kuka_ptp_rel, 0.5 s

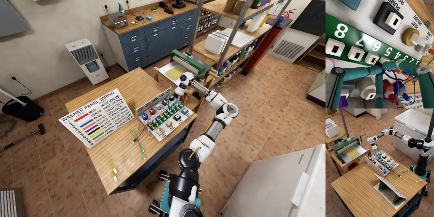R joints 94 121 -75 97 129 -93 -80, 292 -634 83, 28 49 -82, 42 71 57, 5, tips 0 -1 197, 12 5 199, -12 6 199. Torso joints 196. Base. Head -71 56. Camera 177 -79 902, 18 -53 -83, -95 -32 0

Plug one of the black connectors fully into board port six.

PTP_REL {A1 0.45, A2 -0.22, A3 -1.95, A4 -1.17, A5 1.32, A6 0.72, A7 -1.35}
GRIP(4.3)
